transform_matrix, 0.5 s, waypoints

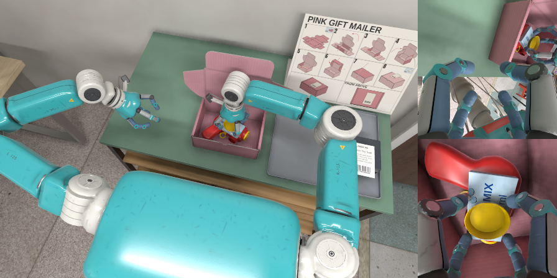R 444 -1 891, 0 0 -100, 52 -85 0, 67, tips 0 -41 123, 40 0 123, 0 40 123, -40 0 123. L 362 251 985, 20 -54 -82, 86 -30 41, 47, tips 0 30 123, 30 0 124, 0 -30 123, -31 0 124. Base. Camera -26 -52 1723, 42 12 -90, 24 -97 -2
right matrix: 0.853 0.522 -0.001 0.444 0.522 -0.853 0.003 -0.001 0.001 -0.003 -1.000 0.891; gripper: 0.067; thumb: 0.000 -0.041 0.123; index: 0.040 0.000 0.123; middle: 0.000 0.040 0.123; ring: -0.040 0.000 0.123
left matrix: 0.464 0.863 0.200 0.362 0.788 -0.299 -0.539 0.251 -0.405 0.407 -0.818 0.985; gripper: 0.047; thumb: 0.000 0.030 0.123; index: 0.030 0.000 0.124; middle: 0.000 -0.030 0.123; ring: -0.031 0.000 0.124
base: 0.000 0.000 0.000

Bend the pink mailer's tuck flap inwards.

right matrix: 0.853 0.522 0.003 0.438 0.522 -0.853 0.004 -0.003 0.005 -0.002 -1.000 0.922; gripper: 0.068; index: 0.041 0.000 0.123; middle: 0.000 0.041 0.123; ring: -0.041 0.000 0.123
left matrix: 0.464 0.863 0.201 0.362 0.788 -0.299 -0.539 0.251 -0.405 0.408 -0.818 0.985; thumb: 0.000 0.030 0.124
base: 0.000 0.000 0.001
